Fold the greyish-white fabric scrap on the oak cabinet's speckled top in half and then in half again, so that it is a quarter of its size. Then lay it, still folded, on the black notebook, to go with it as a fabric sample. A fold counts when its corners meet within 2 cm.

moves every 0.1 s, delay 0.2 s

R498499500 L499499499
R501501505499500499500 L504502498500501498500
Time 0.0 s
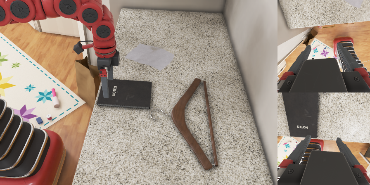C545 R476653416500600500491500400080e427574409 L460620567500600500492500400080e411558566

R506503515499499497500 L512508495499502496500e507514498
R512506528498498494500 L523516492498503492500
R517509540497497491500e502520531 L532524488496504490500e507517497
R519511551496496489500 L539530485496504487500
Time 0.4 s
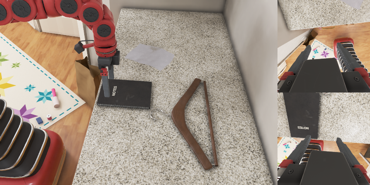C545 R477653418501600499492499400080e428574411 L462622566502600499490500400080e411559565

R520512559497495488500e500516528 L542533482496505486500e512536490
R518511564497494487500 L542535479497504485500
R517510568498493487500 L541536477497505485500
R514509571499492487500 L539537477498505486500
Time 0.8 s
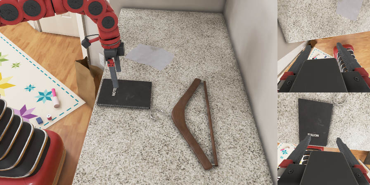C545 R483657432511599496495496400080e428579421 L473630563512599495486496401080e415566564

R510508571501492486500 L535536475498504486500
R506507571502492487500 L532534474499504486500
R502506570502492487500 L529534473499503487500
R498506570503491488500 L525534473500503488500
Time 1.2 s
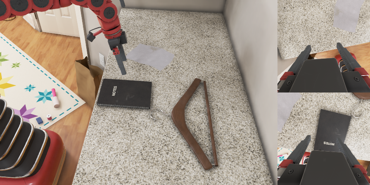C545 R488661457526596496503495400080e427580437 L487644554527596490480496402080e418577560

R495506569504491489500 L523533472500503489500
R494504565504491490500 L519531472500503490500
R491503558504492491500 L514528475500503492500
R490501549504492492500 L511522478500502493500
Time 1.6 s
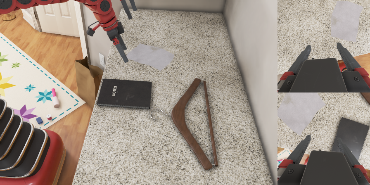C545 R488663479538593502512497401080e423583450 L496655546538592488476497403080e420584556

R489501540504493494500 L508518482501501494500
R492500528 L504512487501501496500
hold
R497499506501499499500 L500501496
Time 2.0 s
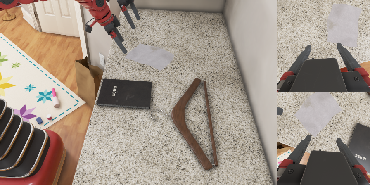C545 R486664495545589509520499402080e419584459 L500663540544589487473499404080e421589551

L499500499500500499500
L499499499
hold
hold
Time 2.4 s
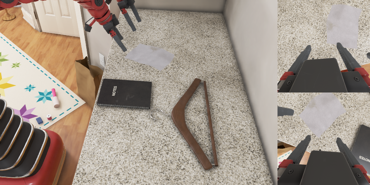C545 R485665498546588510522500402080e418584460 L500665538545588487473500404080e421590550

hold
L498497499
R498497498 L497497498
hold
L498497498
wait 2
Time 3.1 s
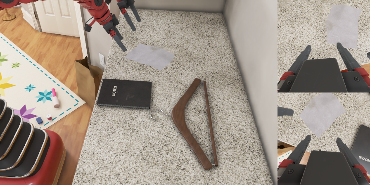C545 R485664498546588510522500402080e418584460 L500664538545588487473500404080e420590550

hold
R502505503500500499460 L502505495500500500460
R506513507500500499460 L506513491500500501460
R511523511501500498460 L511523486501500502460
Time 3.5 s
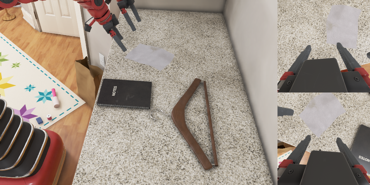C545 R485664497546588510522500402080e418584460 L500664538545588487473500404080e420590550

R514530513501500498468 L514530485501500502462
R513534512501500497500 L513534484501500502500
R510535510 L510536486
R506533506 L505533490
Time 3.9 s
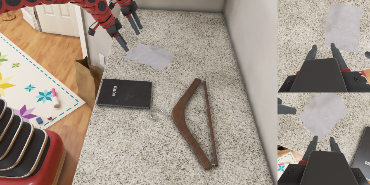C545 R489672501547588511522501402034e421589464 L504672535544589487473500404035e425593547

R503529503 L502529494
R501524500 L500524496
R500518500 L499519497
R500510500 L499511497501500500500
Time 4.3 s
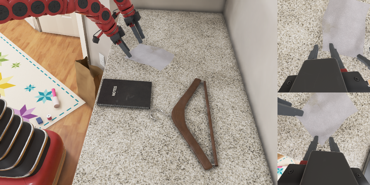C545 R491682504548587511522500402034e422600468 L507682531543590487473499404033e430601543

R498505502500500499487 L498504496501500500488
R496501504 L497499495
R496500506500500499476 L497499493500499500477
R496501506 L497499493
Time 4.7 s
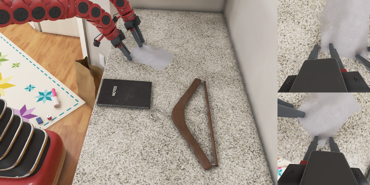C545 R492686504549587511522500402031e421605470 L507686530542590488473500404025e431605541

R497500505500500500495 L497499493500500500495
R496500505500500500495 L497499493
R497499502 L498498495
R497499502
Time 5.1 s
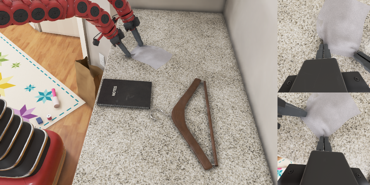C545 R491686507549586511522500402002e420607471 L506686528542590488473500404002e431604540

hold
hold
hold
hold
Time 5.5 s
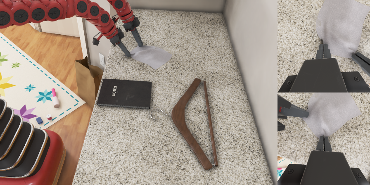C545 R491686507549586511522500402002e420607472 L506686528542590488473500404002e431603540

hold
Le497511498
L499498498e495519496
Le494525494
Le493527491
Le494527489
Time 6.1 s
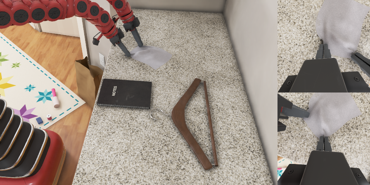C545 R491686508549586511522500402002e420607472 L506686527542590488473500404002e430605539

Le495525487
L499499500e497522487
Le498519487
L499500500e500516489
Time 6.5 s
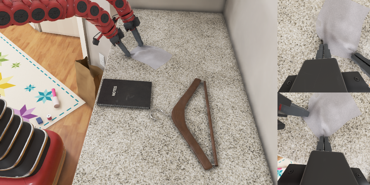C545 R491686508549586511522500402002e420607472 L506686527542590488473500404002e428613536

Le501513490
hold
Le502509493
hold
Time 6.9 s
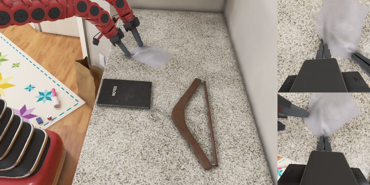C545 R491686508549586511522500402002e420607472 L506686528542590488473500404002e427620532

Le502509494
L499499499
hold
hold
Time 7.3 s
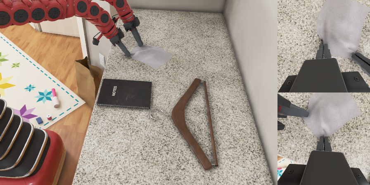C545 R491686508549586511522500402002e420607472 L506686527542590488473500404002e427623530

Le502504498
hold
hold
hold
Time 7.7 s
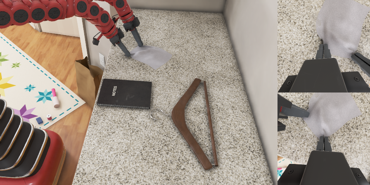C545 R491686508549586511522500402002e420607472 L506686527542590488473500404002e427624530

hold
hold
hold
hold
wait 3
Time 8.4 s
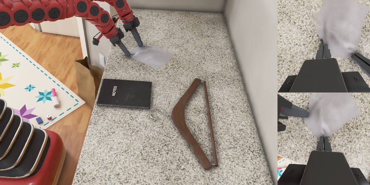C545 R491686508549586511522500402002e420607472 L506686527542590488473500404002e427625529

hold
Le502500499
Le502492497
L499498499
Le503486494
R500499499
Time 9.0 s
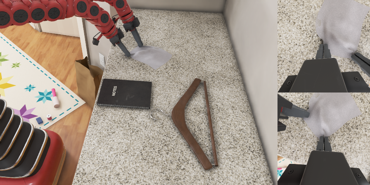C545 R491686507549586511522500402002e420607472 L506686527542590488472500404002e427626529

Le503487492
R500499499e500509501
Re497514501 L499498500
Re495517501 L499498500
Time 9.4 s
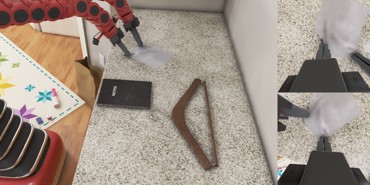C545 R491686508549586511522500402002e420607472 L506686527542590488473500404002e427623529

R498500499500500500500e494516502
R498498498e495514502 L499496499500499500500
R496491499500499500500e494509500 L497490500500498499500
R494482499500497500500e493505497 L494480501500497499500
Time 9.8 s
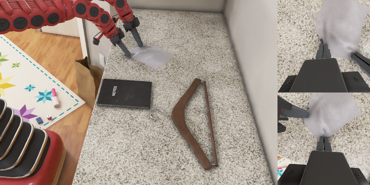C545 R491686508549587511522500402002e418612472 L506686527542590488473500404002e427622528

R491470499500495500500e490499494 L489469502500495499500
R489459500500493499500 L484459502500493499500
R483451501500492500500 L479450503499492498500
R480445501500491500500 L474444504499491498500
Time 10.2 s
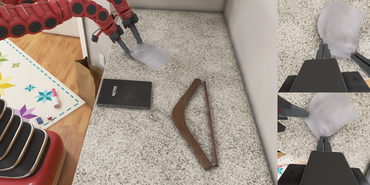C545 R489680508548587513525500403002e415615472 L504680528544589490477500403002e425622529

R477442501500491500500 L470443505499491498500
R475443502500490500500 L468443505499491498500
R474443501499490500500e482480511 L465445506499491499500e482475524
R472446502499490500500e483481514 L463448506499491499500e481468528
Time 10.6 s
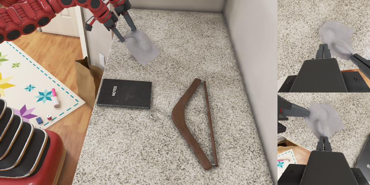C545 R483663508547586518534501406002e408612472 L496663529547588494487501401002e418620535

R472449502499491500500e485479514 L465451505499491499500e482465526
R474454502499492500500e488481513 L467455505500492500500e485468523
R478460501499493501500e493484512 L472462505500493500500e488472516
R482468502499494501500e496488510 L477469503500495500500
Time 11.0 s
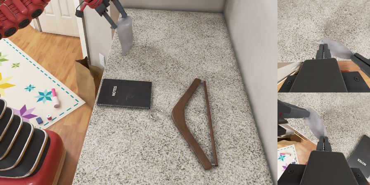C545 R475647509545586522544500410002e401607476 L485646531550587499497500400002e410612544

R488478501e499489505 L485481502
Re500493502
R497494500500499500500 L496495500499499501500
hold
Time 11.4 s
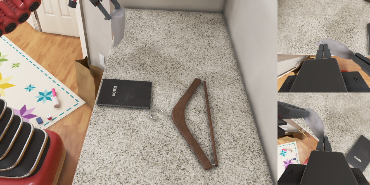C545 R470638509543587525549500413002e398602480 L479637532551586502502501400002e407604549

hold
hold
hold
hold
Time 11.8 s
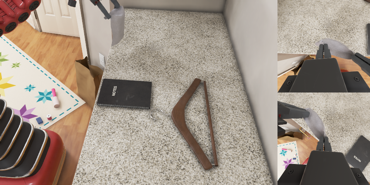C545 R469637509543587525550500413002e398602480 L478637533550587501503500400002e407603550

L499499499
hold
hold
hold
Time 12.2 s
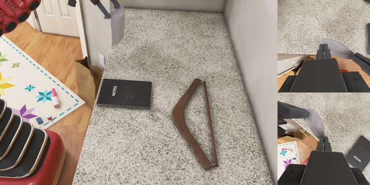C545 R469637509543587525550500413002e398601480 L478637533550587501503500400002e407603550

hold
hold
R503507498 L502507498
R509515497 L506516497500500499500
R520520494500500499500 L515524495
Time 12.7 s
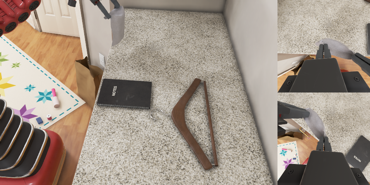C545 R469637509543587525550500413002e398601480 L478637533550587501503500400002e407603550

R529520490 L523526492
R536517488 L532522490
R540514487501500499500 L537518489
R542511486 L541512487501500498500
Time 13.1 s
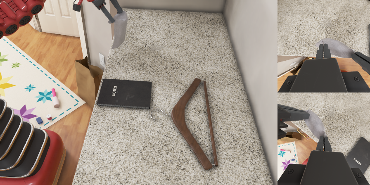C545 R475642509544587525550500413002e403604476 L482644532550587501503500400002e408607547

R543509485 L542510487
R542510485501500499500 L542509487501499497500
R542510486 L542509488
R541511486 L541509487
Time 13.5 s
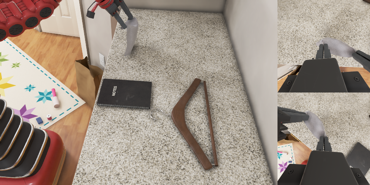C545 R488647505544587524550499413002e415602467 L495649528550587500502499400002e416609536

R538513486e534470491 L539511487
R529518488502501499500 L532515488
R517525492 L523521490
R500526498 L506523496
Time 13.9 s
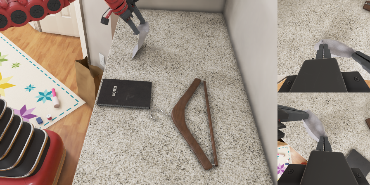C545 R502652502544586524550499414002e427592461 L509653525551586501503499400002e426607522

R485524502e496508495 L489520501501500499500
R474521505e490504492 L477517505
R467516507e488498491 L469515507
R465514508 L467515508
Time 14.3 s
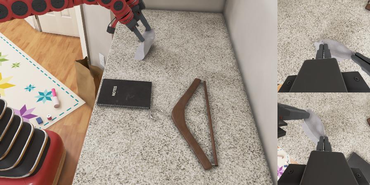C545 R505660500545586525549500413002e430592460 L514661523551586501503500400002e429608517

R469511507 L469514507
R475509505 L475511505
L485506502
R492502500
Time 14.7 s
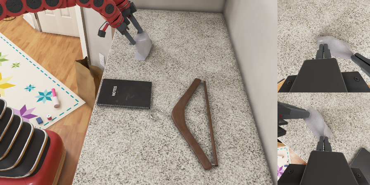C545 R495666503546585525549499413002e425590459 L504665526552585502503501400002e419617526

hold
hold
hold
hold
